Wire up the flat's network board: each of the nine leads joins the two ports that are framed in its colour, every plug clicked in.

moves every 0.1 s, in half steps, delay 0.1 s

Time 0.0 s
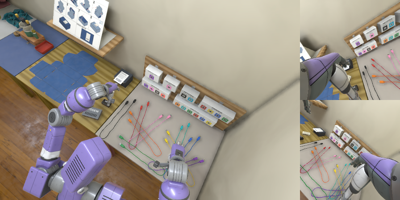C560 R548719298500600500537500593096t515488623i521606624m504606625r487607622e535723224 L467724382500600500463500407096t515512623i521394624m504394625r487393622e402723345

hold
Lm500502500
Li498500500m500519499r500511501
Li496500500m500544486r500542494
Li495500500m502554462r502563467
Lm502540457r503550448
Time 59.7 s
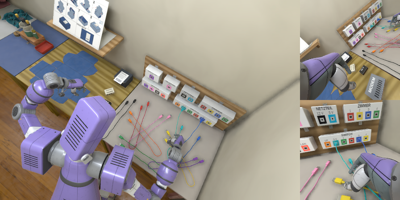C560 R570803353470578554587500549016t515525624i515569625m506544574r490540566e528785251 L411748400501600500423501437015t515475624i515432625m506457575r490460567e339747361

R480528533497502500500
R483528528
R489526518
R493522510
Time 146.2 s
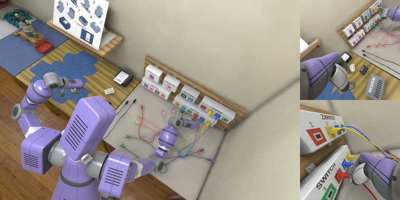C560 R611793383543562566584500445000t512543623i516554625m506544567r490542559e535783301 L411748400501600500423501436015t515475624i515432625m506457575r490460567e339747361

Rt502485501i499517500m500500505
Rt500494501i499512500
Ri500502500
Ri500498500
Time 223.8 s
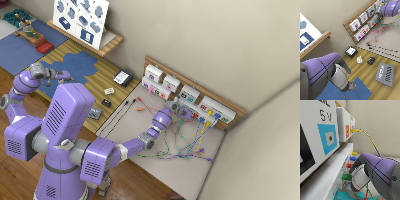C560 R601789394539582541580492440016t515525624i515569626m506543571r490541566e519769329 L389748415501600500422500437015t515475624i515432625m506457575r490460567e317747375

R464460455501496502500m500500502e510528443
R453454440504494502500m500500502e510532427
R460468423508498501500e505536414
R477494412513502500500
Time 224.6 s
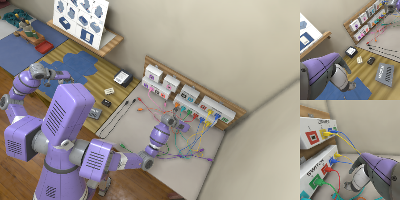C560 R594791369538579547578499438016t515525624i515569626m506543574r490541566e518782303 L389748414501600500422501437015t515475624i515432625m506457575r490460567e317747375

R510564493
R507546500498502501500
R504526502
hold
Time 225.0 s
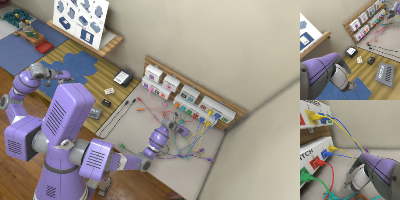C560 R596802368538580546577500436016t515525624i515569626m506543574r490541566e515784303 L389748414501600500422501437015t515475624i515432625m506457575r490460567e317747375

hold
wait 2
R498506514
R498514527502500499500
R497518540505500496500e497498522
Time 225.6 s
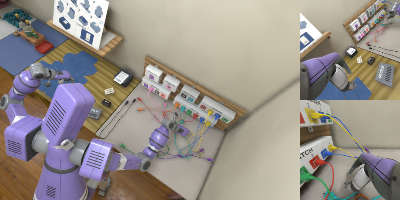C560 R596803370538580546577500436016t515525624i515569626m506543574r490541566e515784305 L389748414501600500422501437015t515475624i515432625m506457575r490460567e317747375

R496518545506498495500
R495518546506498495500
R495518546506498495500
R496516538506500495500
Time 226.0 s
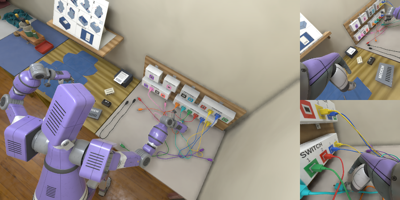C560 R595806379540577550577500437016t515525624i515569626m506543574r490541566e513784311 L389748414501600500422501437015t515475624i515432625m506457575r490460567e317747375

R496516531506500495500
R497514520506498495500
R498514511
hold
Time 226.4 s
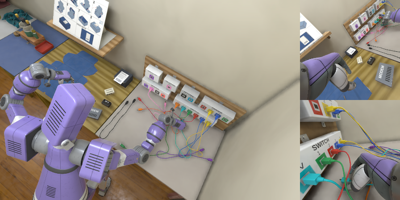C560 R595809384542574553578500437016t515525624i515569626m506543574r490541566e512784313 L389748414501600500422501437015t515475624i515432625m506457575r490460567e317747375

hold
hold
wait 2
R500490500t499500501
R501482504497502502500
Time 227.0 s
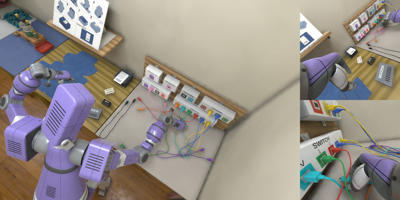C560 R594810385542573553578501437016t516525624i515569626m506543574r490541566e512785313 L389748414501600500422501437015t515475624i515432625m506457575r490460567e317747375

R503486510492502506500
R504500515489502508500
R502512513490502507500
R500516507t500500499
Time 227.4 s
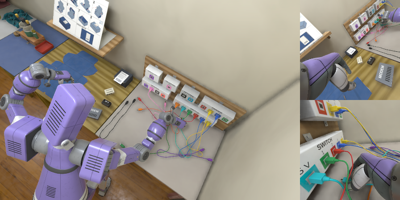C560 R595808387540578549577500436016t514525625i515569626m506543574r490541566e513782319 L389748414501600500422500437015t515475624i515432625m506457575r490460567e317747375

hold
R500506500
hold
hold
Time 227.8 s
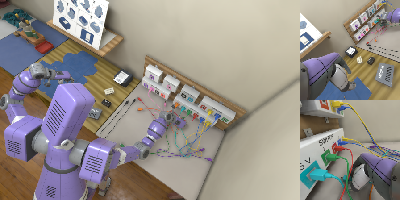C560 R595810387539579548577500436015t515526624i515569626m506543574r490541566e513782319 L389748414501600500422501437015t515475624i515432625m506457575r490460567e317747375

hold
R498504501500498500500
R498508504t500502500i500496500
R498508504498498501500t500504500i500494500
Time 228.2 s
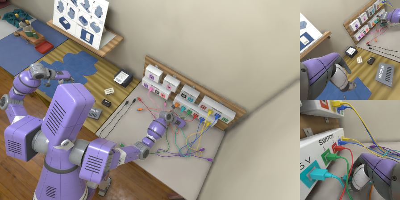C560 R595810387539579548577501437015t515526624i515569626m506543574r490541566e513782319 L389748414501600500422501437015t515475624i515432625m506457575r490460567e317747375

Ri500494499
R498506501t499503500i500493499
R498506501500500500500t499503501i500494500
Rt499503500
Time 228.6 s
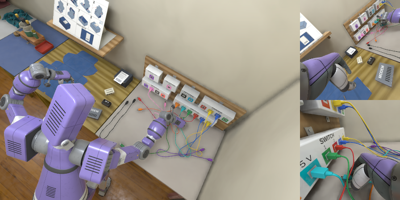C560 R595810388538579548578500437008t516530624i515563625m506543574r490541566e513782319 L389748414501600500422501437015t515475624i515432625m506457575r490460567e317747375

Rt500504500i501495500
Rt499506500i501493500
Rt500504499i501494498
Rt500512497i502487496m500500498r500500498
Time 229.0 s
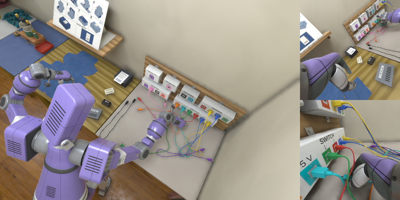C560 R594810388539579548578500437004t516532625i516560627m506543574r490541566e512782319 L389748414501600500422501437015t515475624i515432625m506457575r490460567e317747375

Rt501519494i503480493m500500497r500500497
Rt501520494i503480493m500500497
Rm500500497r500500497
Rm500500497r500500497
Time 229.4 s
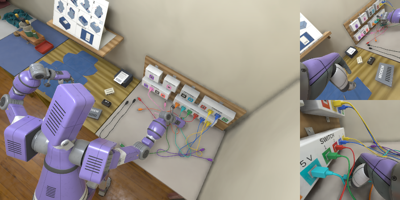C560 R594810388539579548578500437003t516533625i516558626m507543571r490541562e512782319 L389748414501600500422501437015t515475624i515432625m506457575r490460567e317747375

Rm500500497
Rm500500497r500501497
hold
Rm500500497r500501497
R502506499
R501500492m500500497r500501498
